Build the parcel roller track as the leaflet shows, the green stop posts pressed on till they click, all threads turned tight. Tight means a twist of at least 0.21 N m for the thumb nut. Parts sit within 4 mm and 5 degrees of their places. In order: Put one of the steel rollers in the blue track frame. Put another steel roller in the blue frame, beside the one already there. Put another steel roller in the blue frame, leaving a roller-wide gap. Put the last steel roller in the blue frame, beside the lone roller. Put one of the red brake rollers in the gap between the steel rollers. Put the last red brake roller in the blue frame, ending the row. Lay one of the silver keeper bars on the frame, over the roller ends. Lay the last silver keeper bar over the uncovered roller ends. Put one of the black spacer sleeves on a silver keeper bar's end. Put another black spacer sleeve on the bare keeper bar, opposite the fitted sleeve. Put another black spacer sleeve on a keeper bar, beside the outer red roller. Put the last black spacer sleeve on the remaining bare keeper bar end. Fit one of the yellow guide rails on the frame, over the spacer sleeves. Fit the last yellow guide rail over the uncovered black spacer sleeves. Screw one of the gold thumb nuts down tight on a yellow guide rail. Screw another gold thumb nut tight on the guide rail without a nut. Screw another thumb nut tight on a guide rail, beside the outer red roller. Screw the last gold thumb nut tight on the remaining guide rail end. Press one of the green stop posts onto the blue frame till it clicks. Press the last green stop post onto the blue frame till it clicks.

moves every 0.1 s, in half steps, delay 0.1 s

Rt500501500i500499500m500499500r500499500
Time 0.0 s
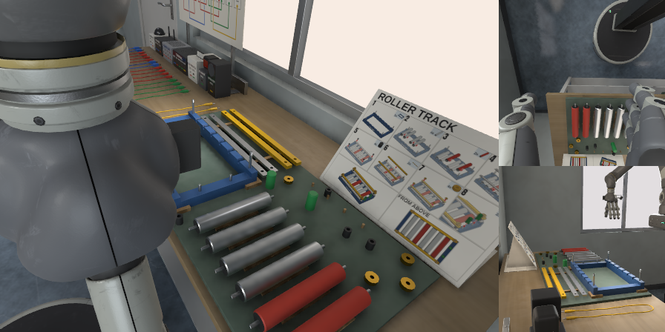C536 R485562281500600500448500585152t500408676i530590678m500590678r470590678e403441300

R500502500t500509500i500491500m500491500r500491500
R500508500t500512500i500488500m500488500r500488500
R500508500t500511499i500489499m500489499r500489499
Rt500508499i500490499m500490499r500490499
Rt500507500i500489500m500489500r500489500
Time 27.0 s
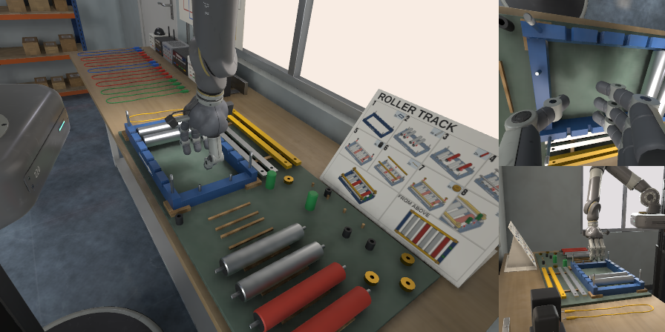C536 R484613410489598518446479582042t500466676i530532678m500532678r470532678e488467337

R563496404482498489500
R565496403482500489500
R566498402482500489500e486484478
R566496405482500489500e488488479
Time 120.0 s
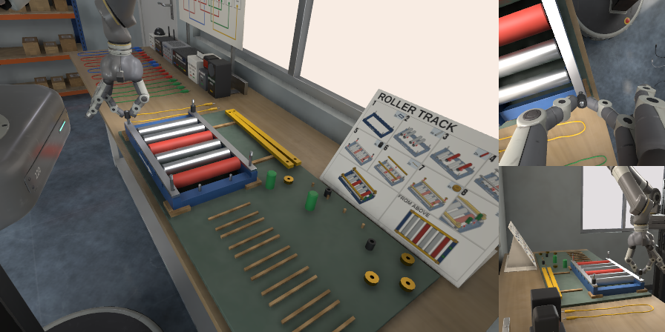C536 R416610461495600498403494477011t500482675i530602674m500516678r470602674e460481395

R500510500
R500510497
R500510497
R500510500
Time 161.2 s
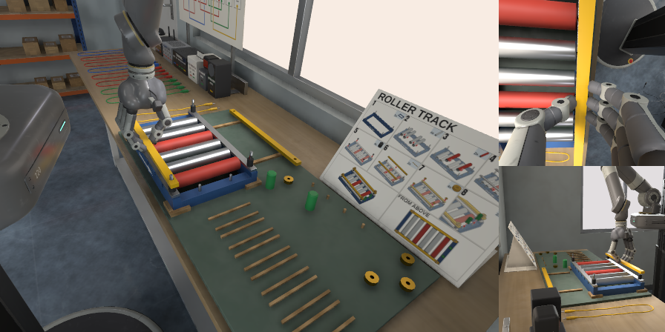C536 R442610423493600500417494445014t500480675i530517678m500517678r470517678e476467365

hold
hold
hold
R500502500
R500504500499500498500t500520492m500488495r500488495
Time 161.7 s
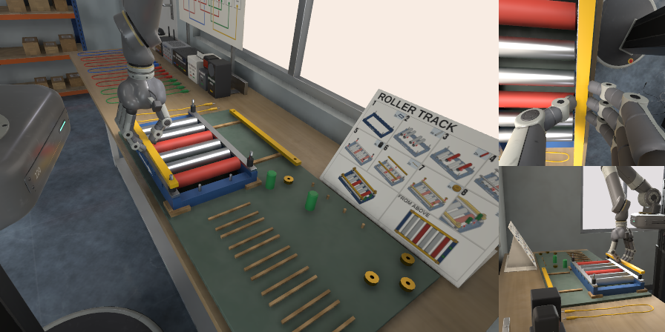C536 R442610422493600500417494445014t500480675i530517678m500517678r470517678e476466365

R499508498
R499508498
R500504500
hold
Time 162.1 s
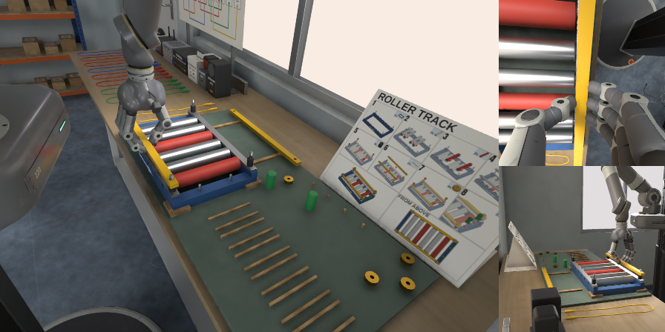C536 R442612422494600499417494445014t500480675i530517678m500517678r470517678e476467367

hold
R499504498501500502500
R499506498
R499506498501500502500
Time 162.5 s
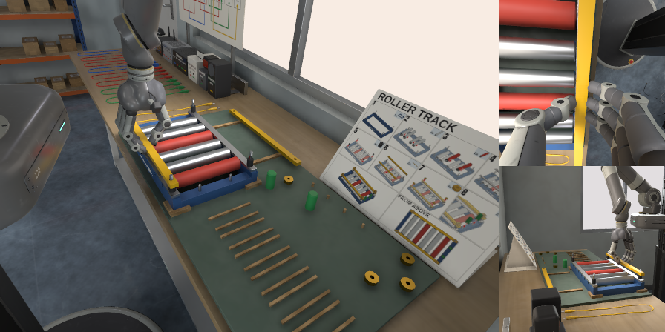C536 R442612422494600499417494445014t500480675i530517677m500517677r470517678e476467367

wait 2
Rt500510496i500495498m500494498r500494498
R499508498t500499500i500499500m500499500r500499500
Rt500499500i500501500m500501500r500502500
Rt500498500i500503500m500503500r500503500
R500504500t500499500m500503500r500503500
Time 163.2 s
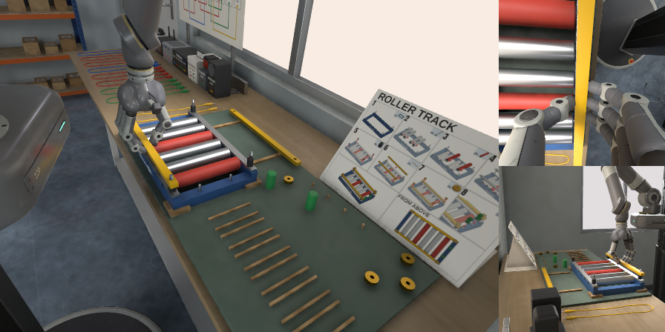C536 R441612422493600500417494445017t500477675i530517678m500518678r470518678e476467367

Rt500499500
R500498500
R500484500
R501468502500502500500
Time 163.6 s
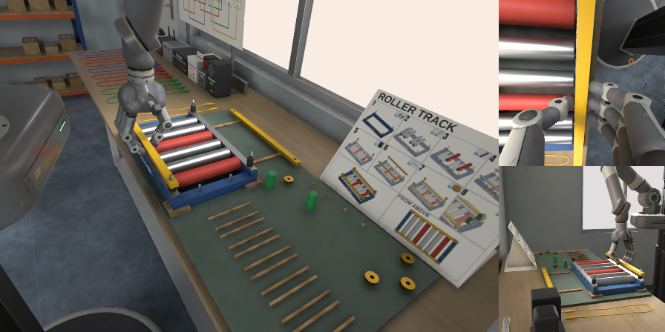C536 R441613422493600500417494445021t500476675i530520677m500520678r470521678e476468367

R510458505500504500500i500501500m500501500r500501500
R522458513500510500500i500502500m500502500r500502500
R543468526500530500500t500499500
R556480539500550500500
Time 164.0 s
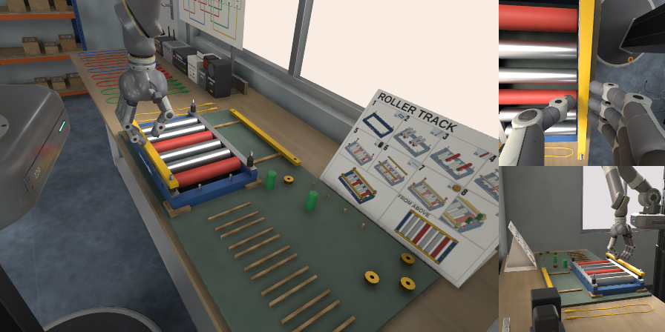C536 R443605423493600500415495447022t500476675i530521677m500521678r470521678e475463361

R562492542498564501500i500501500m500501500r500501500
R562500542500570500500
R561506540499570498500i500501501
R559506539499570498500e504514517
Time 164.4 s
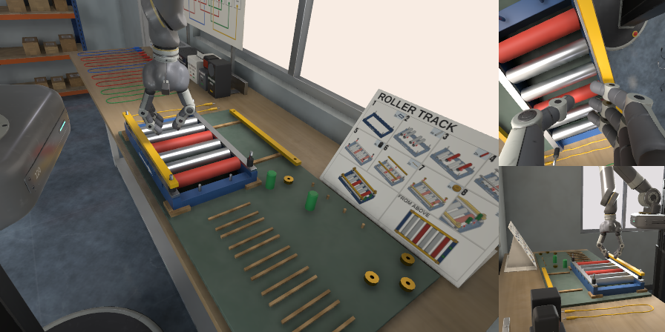C536 R457602433494600503401494491024t500475675i530522677m500523678r470523678e476464361

R559504539499572498500
R562504539499572498500
R558506540500570500500
R558506540502570499500
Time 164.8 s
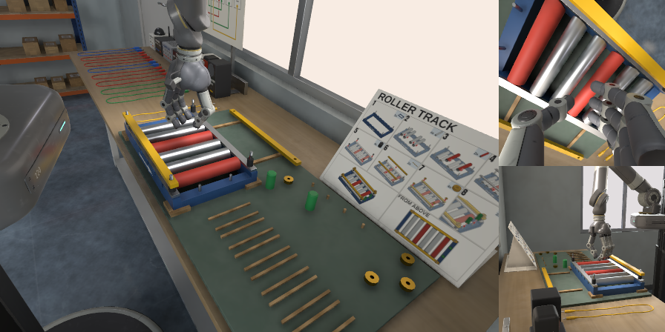C536 R470603442496600504411495545024t500475675i530523678m500523678r470523678e477467366

R559504539500570497500
R559504539499570498500
R561506540500572500500
R561506540500572500500
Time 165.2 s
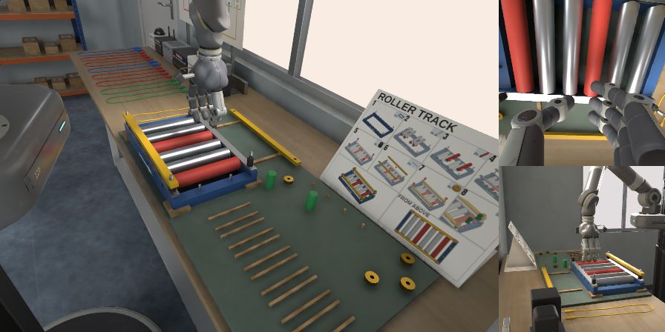C536 R482604449499600504442496581024t500475675i530523678m500523678r470523678e476471372

R559506539500570500500
R559504539500570500500
R561506540500570500500e502536530
R561506540502570499500e502540533
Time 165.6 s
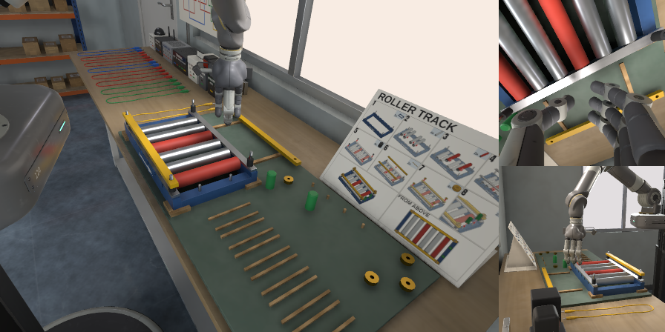C536 R497606459500600504501496600024t500475675i530523678m500523678r470523678e476478380

R559506539502570499500e499542535
R558506540500570500500e497548537
R561508540500570500500e497556539
R563512541502566499500e498564538
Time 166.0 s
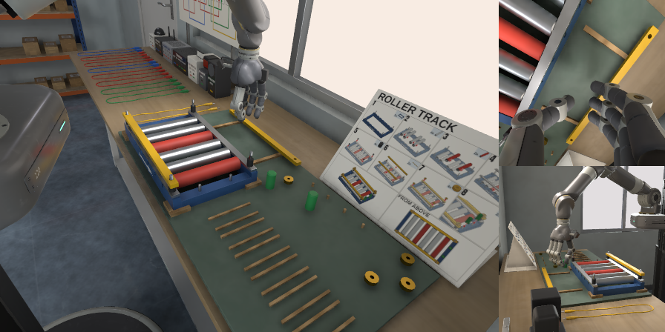C536 R510607468501600502553497585024t500475675i530523678m500523678r470523678e476489388

R556520539502552499500
R546528532502532499500
R530532519502516499500
R511532507
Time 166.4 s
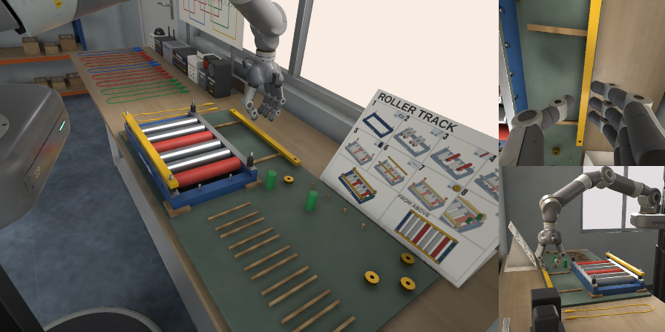C536 R523611477502600501582497557024t500475675i530523678m500523678r470523678e476505396

R503520500
hold
hold
hold
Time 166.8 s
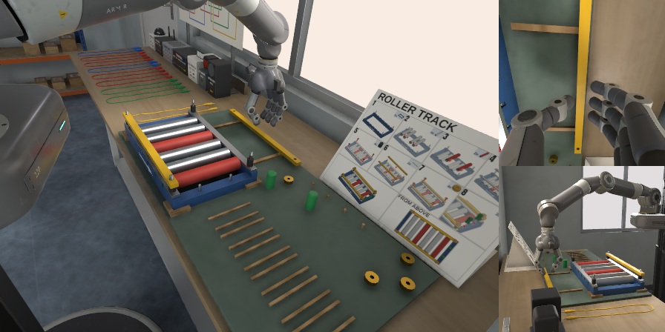C536 R524616478502600502583497555024t500475675i530523678m500523678r470523678e476510397

hold
R500512497
R500526497
R500532500
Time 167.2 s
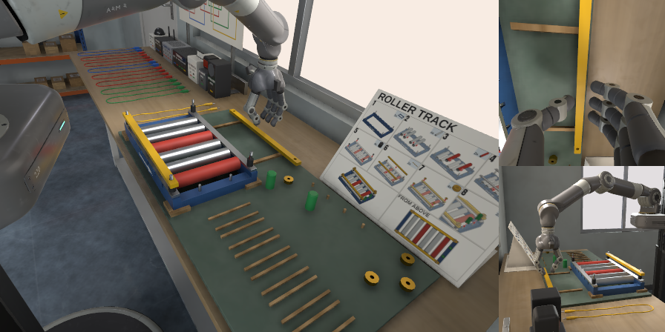C536 R524617477503600502583497556024t500475675i530523678m500523678r470523678e476510397

R501530502
R499530498
R499526498
R500522500
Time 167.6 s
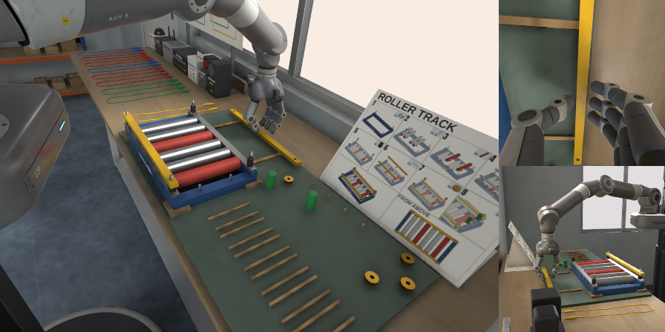C536 R524624477503600502583497556024t500475675i530523678m500523678r470523678e476515398

R500518500
hold
R500502500
R500500500
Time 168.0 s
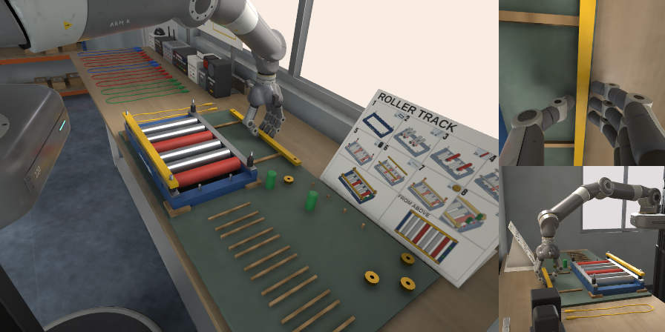C536 R524627477503600502583497555024t500475675i530523678m500523678r470523678e476518398

hold
Rt500503501i500495500m500496501r500496500
R500502500t500504501i500494500m500496500r500495500
Ri500494500m500495500r500495500
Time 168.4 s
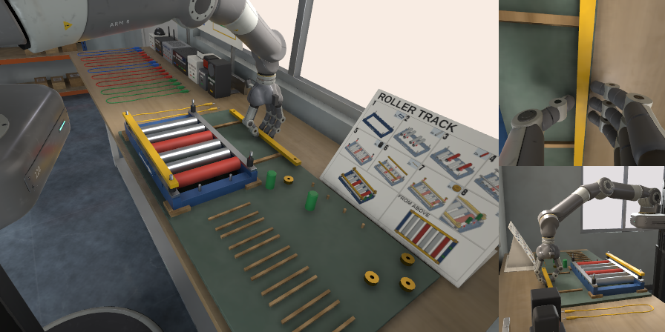C536 R524628477503600502583497556023t500476675i530522678m500522678r470522678e476518398

R498502501499500498500t500505500i500494500m500494500r500495500
Rt500501500i500499500r500499500
Rt500505498i500497499m500498499r500498499
Rt500514494i500493497m500495497r500494497
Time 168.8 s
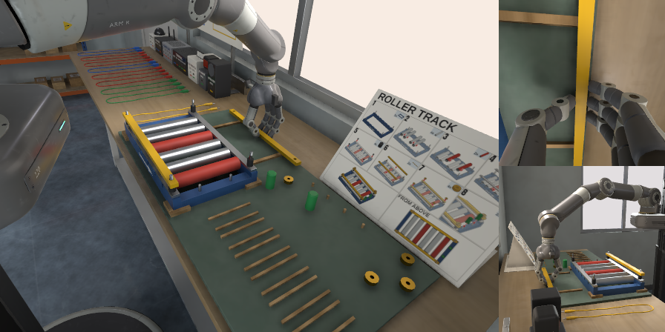C536 R524628478503600502583496555017t500478677i530518679m500518679r470518679e476518399

Rt500522490i500488495m500490495r500489496
Rt500524490i500487495m500489496r500488496
Rt500523490m500489496
Rt500522490
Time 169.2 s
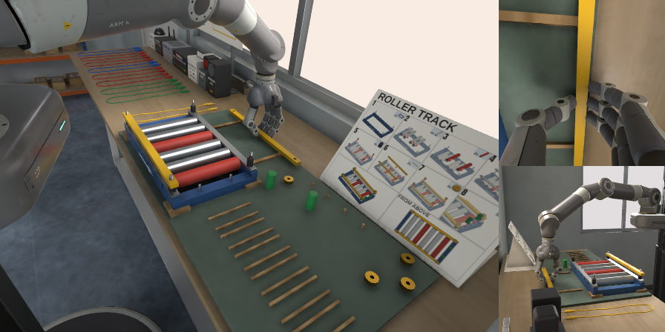C536 R524628478503600502583496555014t500480675i530517678m500517678r470517678e476518399

R502498499
R502484499
R499468498
R488456492
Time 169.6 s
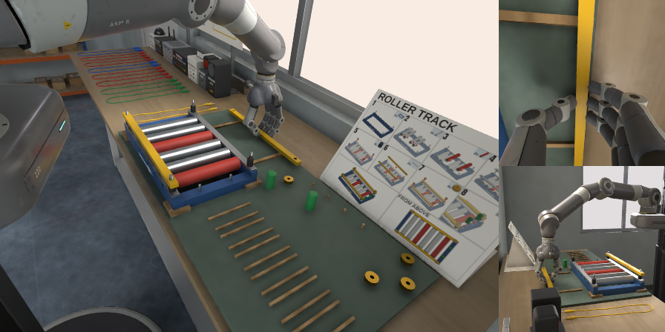C536 R524627478503600501583496556014t500480675i530517678m500517678r470518678e476517399

R476452484
R458450472502500499500
R444450461
R429450450502500499500
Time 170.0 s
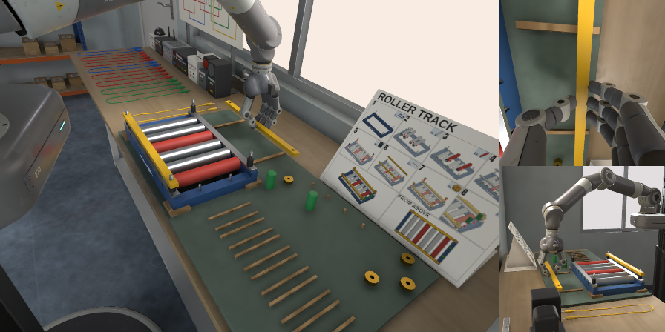C536 R519617474504600502583495556014t500480675i530517678m500517678r470518678e475502395

R419452445e475396458
R414454442500500500500e469404458
R415458443502500499500e462412461
R426468450e464432470
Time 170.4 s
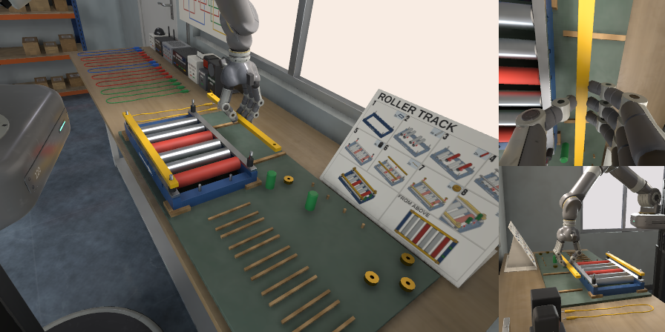C536 R502607463506600504583493556014t500480675i530517678m500517678r470518678e469478386

R444480461e472454479
R466496476e485480492
R484510490e497500503
R495512497e501506504
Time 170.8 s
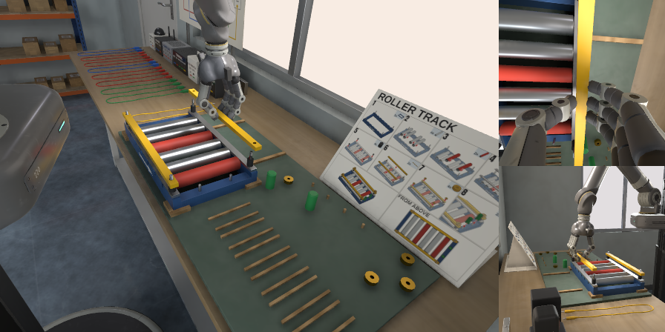C536 R489602454507600505583492556014t500480675i530517678m500517678r470518678e463466381

Re503504503
hold
hold
R500500500497502500500
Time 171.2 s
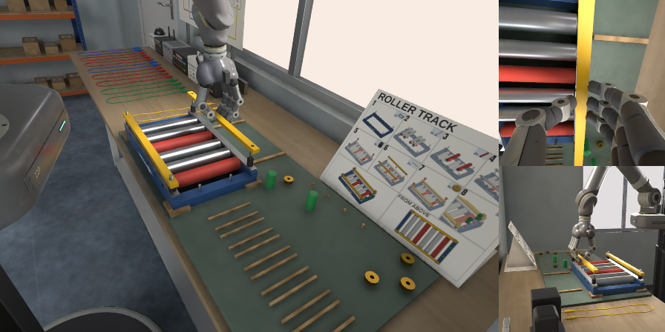C536 R488604454506600505583493556014t500480675i530517678m500517678r470518678e463467382

R500502500496502501500
R500508500496502501500
R500512500
R499512498
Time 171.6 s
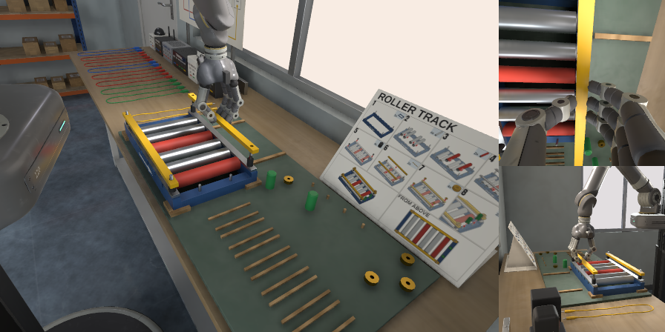C536 R488605454506600502584494555014t500480675i530517678m500517678r470518678e463468383

R500508500
R500504500
hold
hold
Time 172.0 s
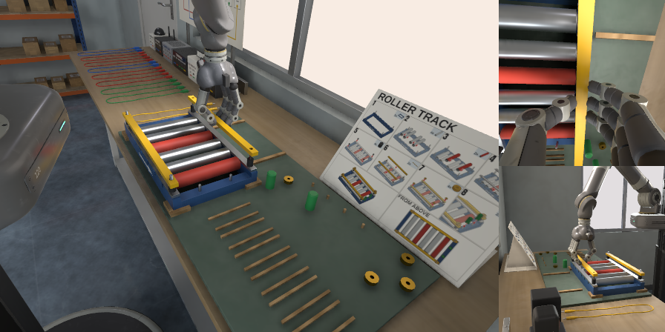C536 R488607454506600502584494554014t500480675i530517678m500517678r470518678e463470384

R500502497
R500504497
R502508499501500502500
R500510500
R500512500t500521491i500487495m500488495r500487495
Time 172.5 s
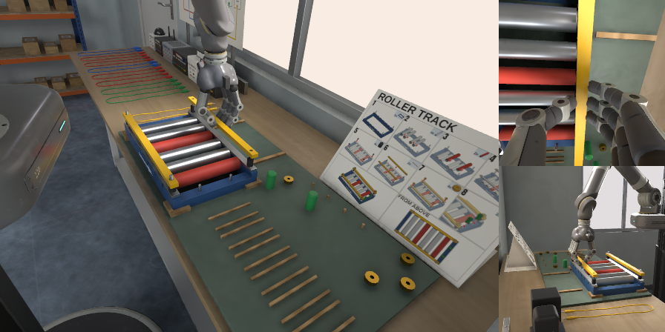C536 R488608454505600502584495555014t500480675i530517678m500517678r470518678e464470384

R500510500
hold
hold
hold
hold
